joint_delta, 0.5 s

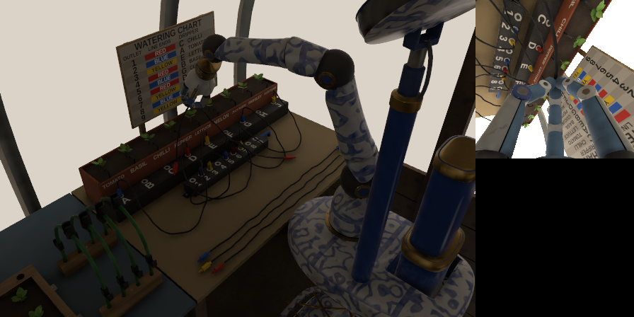R joints -39 14 -25 86 -3 52 19, 598 136 339, 50 -1 -86, 86 -3 50, 0, tips 0 -7 148, 7 5 149, -4 3 149. Torso joints 489. Base. Camera -322 887 1037, 55 -57 -62, -73 -68 -1

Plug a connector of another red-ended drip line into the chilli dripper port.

R500500500500500500500504t500513493i484491490m516490490 B500500500
